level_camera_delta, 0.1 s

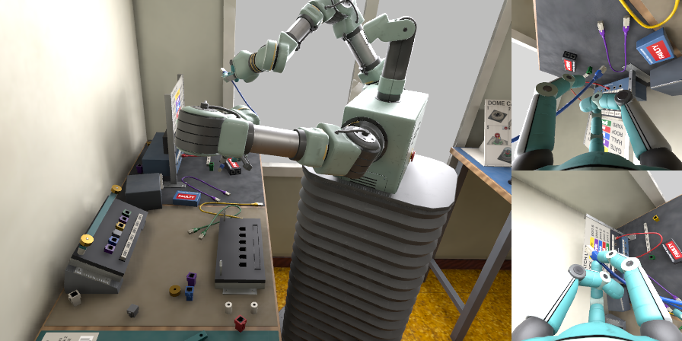R -76 282 1170, -59 39 71, 25 92 -29, 15, tips 0 27 100, 8 5 147, -9 5 147. L -73 538 1055, -23 78 58, -43 45 -78, 33, tips 0 -17 120, 25 -14 147, -24 -14 147. Base. Camera 697, 2 48 88, 100 -5 0

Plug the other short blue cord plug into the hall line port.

R500500500500500500503t500500499i480499489m520498489 L491524510501501500507t500489483i500500500m500500500 B500500500
